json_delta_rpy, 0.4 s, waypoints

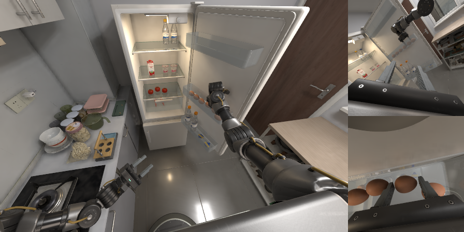R 691 -424 424, 11 -29 -95, -93 -35 0, 64. L 417 70 386, 52 -85 11, -48 -39 -79, 54. Base. Camera 131 -16 975, 70 -14 -70, -19 -98 0

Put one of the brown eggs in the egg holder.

{"right": {"grip": 0.55}, "left": {"position": {"x": 0.0, "y": 0.2, "z": 0.0}}, "base": {"forward": -0.1, "left": 0.0, "turn_left": 0.0}}
